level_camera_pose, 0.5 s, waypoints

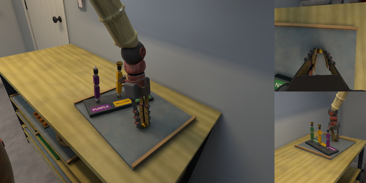R 55 459 486, 19 97 -18, -67 0 -75, 26. Base. Camera 496, 4 54 84, 100 -8 0
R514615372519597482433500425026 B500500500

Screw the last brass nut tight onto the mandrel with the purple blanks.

R514610372514598487433500426021
